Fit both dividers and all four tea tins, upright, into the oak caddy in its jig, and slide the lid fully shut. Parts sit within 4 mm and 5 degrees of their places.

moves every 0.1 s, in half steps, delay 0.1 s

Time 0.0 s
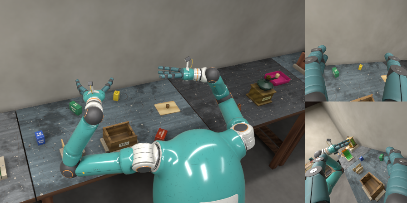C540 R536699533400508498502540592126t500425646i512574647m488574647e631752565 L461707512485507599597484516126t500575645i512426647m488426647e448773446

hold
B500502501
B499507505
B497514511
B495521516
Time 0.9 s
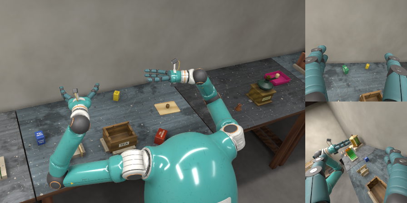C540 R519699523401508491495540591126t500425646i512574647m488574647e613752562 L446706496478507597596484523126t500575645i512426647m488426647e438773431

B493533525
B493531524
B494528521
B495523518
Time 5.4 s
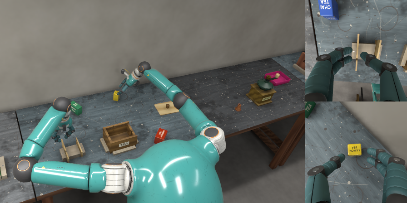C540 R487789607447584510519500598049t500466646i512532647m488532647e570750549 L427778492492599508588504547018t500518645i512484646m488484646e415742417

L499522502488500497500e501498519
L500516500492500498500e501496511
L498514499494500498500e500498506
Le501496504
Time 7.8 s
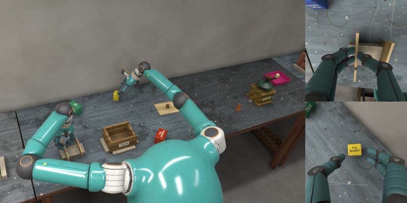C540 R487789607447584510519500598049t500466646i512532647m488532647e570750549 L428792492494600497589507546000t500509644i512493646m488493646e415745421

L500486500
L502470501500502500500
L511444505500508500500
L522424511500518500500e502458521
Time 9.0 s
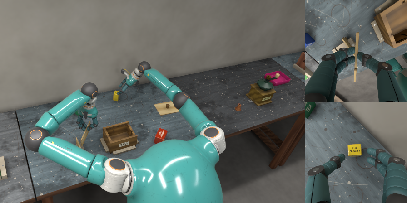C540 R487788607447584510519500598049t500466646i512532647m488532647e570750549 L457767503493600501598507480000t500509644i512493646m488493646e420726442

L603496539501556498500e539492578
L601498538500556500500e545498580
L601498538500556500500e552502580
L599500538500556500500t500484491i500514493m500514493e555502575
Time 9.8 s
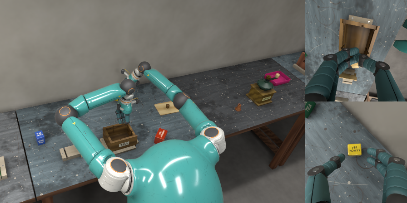C540 R487789607447584510519500598049t500466646i512532647m488532647e570750549 L497767518495600504553506416000t500501641i512498644m488498644e440725474

L502512501
Lt500486492i500513494m500513494
Lt500492496i500507497m500507497
L500500500500500500500t500497499i500503499m500503499
L495500496500504500500t500500499i500501499m500501499
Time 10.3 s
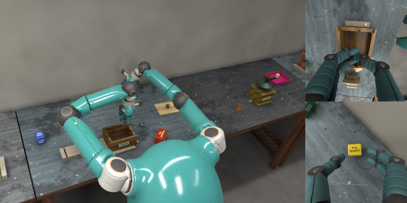C540 R487789607447584510519500598049t500466646i512532647m488532647e570750549 L499770519496600505547506412000t500502642i512498645m488498645e441727475

L490500493500508500500t500507501i500494501m500494501
L475500484498518499500t500513502i500487502m500487502
L461500476496528501500t500514503i500486502m500486502
L449500468496538501500
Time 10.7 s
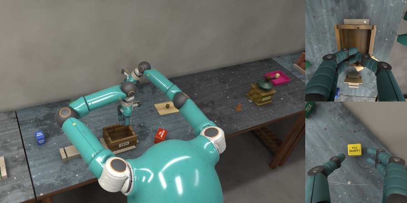C540 R487789607447584510519500598049t500466646i512532647m488532647e570750549 L497770517497600504540505409000t500508643i512493646m488493646e438727473

L439498461496546499500i500495500m500495500
L433500457496552499500t500501500i500499500m500499500
L431500457496554499500
L431502457496552499500
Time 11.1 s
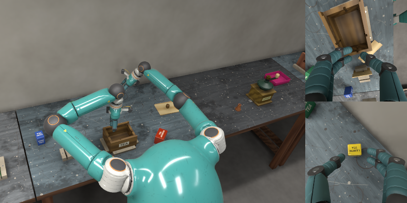C540 R487789607447584510519500598049t500466646i512532647m488532647e570751549 L484770509498600503508503400018t500518645i512483647m488483647e429729461

L431506457496552499500t500499500i500501500m500501500
L440520462496548499500
L449536468496540499500
L464554479498528501500
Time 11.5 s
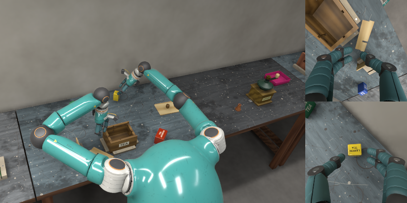C540 R487789606447584510519500598049t500466646i512532647m488532647e570750549 L470772500500600501471501404016t500517645i512484647m488484647e421732446

L481568488499516502500
L493574494500506500500e496526486
L499572498
L500556500500500500500
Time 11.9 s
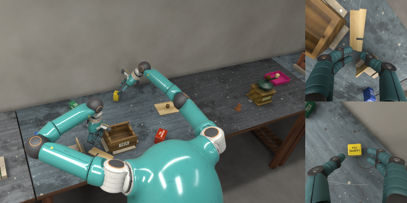C540 R487789607447584510519500598049t500466646i512532647m488532647e570750549 L465786497500600500458500409015t500517645i512484647m488484647e418738439

L501542498
L500522500
hold
hold
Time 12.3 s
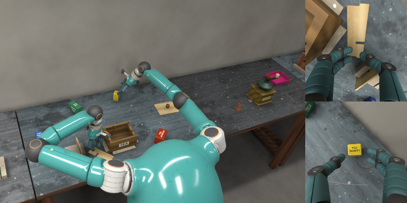C540 R487789607447584510519500598049t500466646i512532647m488532647e570750549 L465795497500600500458500409015t500517645i512484647m488484647e418742439

L500508500
L500516500
L499522502500502500500
L498524501
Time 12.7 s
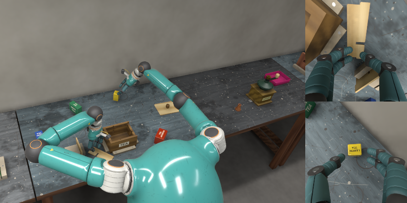C540 R487789607447584510519500598049t500466646i512532647m488532647e570750549 L465797497500600500458500409015t500517645i512484647m488484647e418743439

L498524501
L499522498
L498512491500494500500
L499508481500488500500
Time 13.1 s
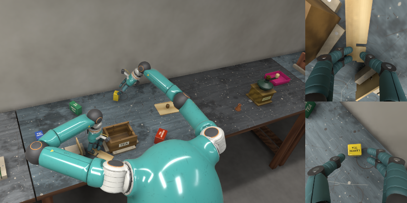C540 R487789607447584510519500598049t500466646i512532647m488532647e570750549 L465801497500600500457500410015t500517645i512485646m488485646e418745439

L500506473498484499500
L499506466498482499500t500500501
L499506468498482499500
L500504473498486499500
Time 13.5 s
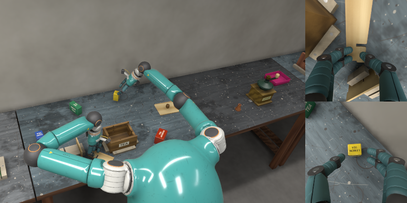C540 R487789607447584510519500598049t500466646i512532647m488532647e570750549 L464801493500600500467500406015t500516645i512484646m488484646e417744435

L499494483498492499500t500502501
L500478494
L499448502
L499424502
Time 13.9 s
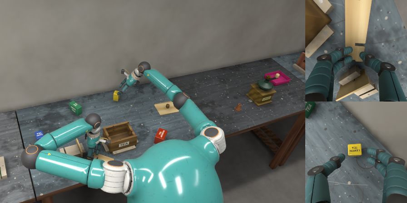C540 R487789607447584510519500598049t500466646i512532647m488532647e570750549 L464799489500600500474500404015t500517646i512484647m488484647e416743432

L499414502
L500418500
L500438500
L499460502e500478500
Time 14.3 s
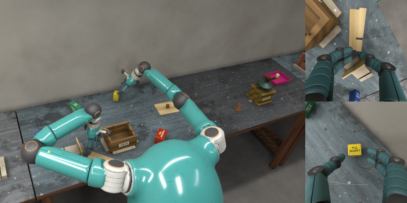C540 R487789607447584510519500598049t500466646i512532647m488532647e570750549 L464782489500600500473500404016t500517646i512484647m488484647e417735433

L499482502e500486500
hold
hold
hold
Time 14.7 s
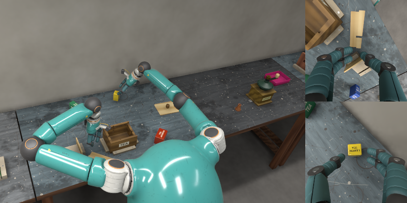C540 R487789607447584510519500598049t500466646i512532647m488532647e570751549 L464777489500600500473500404016t500517646i512484647m488484647e417732433

hold
Lt500508503i500492503m500492503
Lt500527505i500473505m500473505
Lt500546503i500456503m500456503
Lt500549497i500454498m500454498
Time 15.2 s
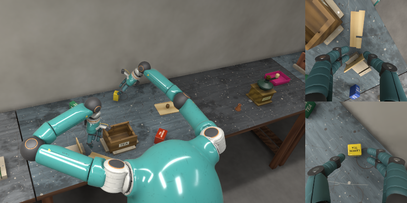C540 R487789607447584510519500598049t500466646i512532647m488532647e570751549 L464777489500600500473500404045t500532650i512470651m488470651e417732433

Lt500536494i500466495m500466495
Lt500518495i500479495m500479495
hold
Lt500502499
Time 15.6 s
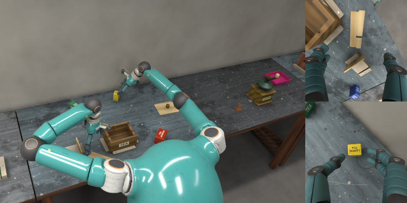C540 R487789607447584510519500598049t500466646i512532647m488532647e570751549 L464777489500600500473500404126t500574646i512429647m488429647e417732433

Lt500497500i500504500m500504500
L500504500t500488500i500512500m500512500
L500510500
L500512500t500490499i500510499m500510499
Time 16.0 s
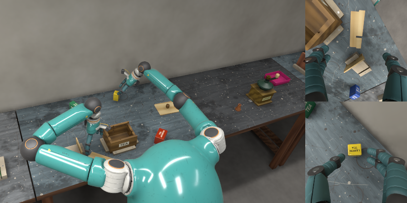C540 R487789607447584510519500598049t500466646i512532647m488532647e570751549 L464778489500600500473500404116t500567646i512435647m488435647e417732433

L500512500t500493499i500510499m500510499
L500512500t500494500i500511500m500511500
L501514498t500494500i500512500m500512500
L501518498t500494500i500512498m500513498
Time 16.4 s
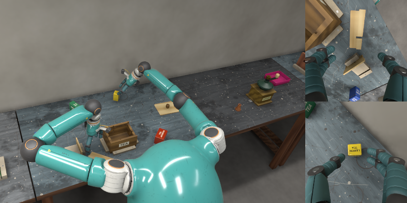C540 R487789607447584510519500598049t500466646i512532647m488532647e570751549 L464780489500600500473500404094t500558646i512447647m488447647e417733433

L500520500t500493500i500512494m500512494
L500520500502502501500t500492499i500513488m500513488
L500520500t500491499i500506493m500505493
L500520500t500491496i500504493m500504493
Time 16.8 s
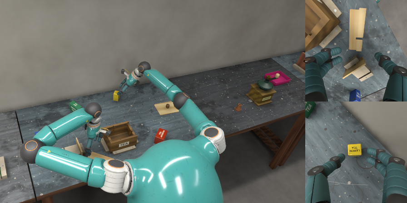C540 R487789607447584510519500598049t500466646i512532647m488532647e570751549 L465785489500600500473500404070t500550645i512463639m488463639e417735432

L500520500t500491492
L500520500t500492491
L502520501500502500500t500495493
L502520501t500496496
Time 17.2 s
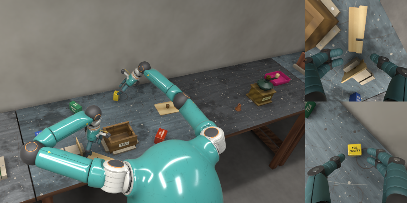C540 R487789607447584510519500598049t500466646i512532647m488532647e570751549 L464789489500600500473500404056t500539637i512465634m488465634e416737432

L500520500t500498502i500503499m500503499
L500518500t500501501i500501500m500499500
L501516498t500500499m500501500
L500514500t500499496i500499500m500499500
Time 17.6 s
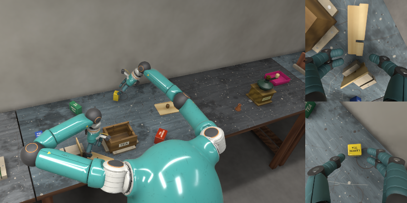C540 R487789607447584510519500598049t500466646i512532647m488532647e570751549 L465793489500600500472500404054t500537637i512467634m488466634e416740432

L500512500500502500500t500499497i500499500m500499500
L500512500
L500510500
L500506500
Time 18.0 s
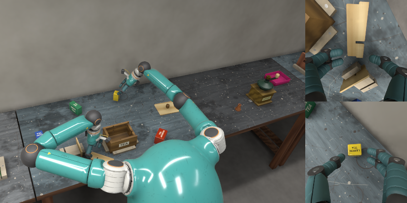C540 R487789607447584510519500598049t500466646i512532647m488532647e570751549 L465796489500600500471500404053t500536633i512466634m488465634e416741432

hold
hold
L500512500
L501526502
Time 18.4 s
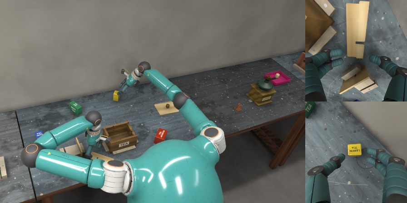C540 R487789607447584510519500598049t500466646i512532647m488532647e570751549 L465797489500600500471500404053t500536633i512466634m488465634e416741432

L501532502
L499528502
L500524500
L500520500
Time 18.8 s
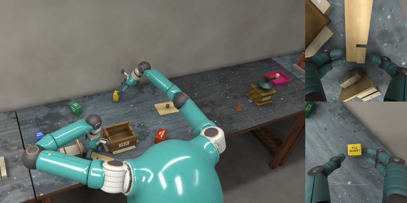C540 R487789607447584510519500598049t500466646i512532647m488532647e570751549 L465803490500600500471500404053t500536633i512466634m488465634e417745432

L500518500
L499514502
L500508500
hold
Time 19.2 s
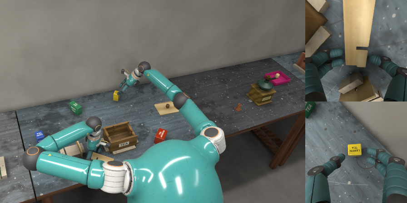C540 R487789606447584510519500598049t500466646i512532647m488532647e570751549 L465806490500600500471500404054t500536633i512465634m488465634e417747433

L500504500
hold
Lt500497498i500504497m500505497
L500506500t500495497i500505497
L500510500i500505497m500505497
L500508500i500504499m500504499
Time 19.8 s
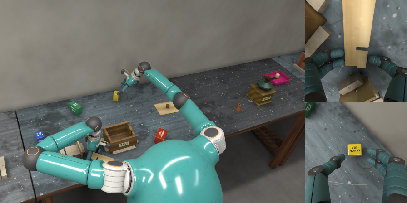C540 R487789606447584510519500598049t500466646i512532647m488532647e570751549 L465807490500600500471500404047t500533630i512469631m488469631e417747433

L500508500t500498500i500505500m500505500
Lt500502502i500505500m500505500
Li500501500m500501500
Lt500499501
Li500501499m500501499
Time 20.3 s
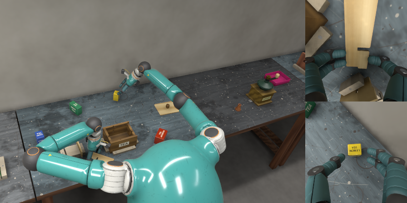C540 R487789607447584510519500598049t500466646i512532647m488532647e570751549 L465807490500600500471500404043t500532630i512472630m488472630e417747433

Lt500497500i500504500m500503500
L499500498t500496499m500504500
L499494498i500504500
L498488499e500488500
L500484500e498484499
L500482500
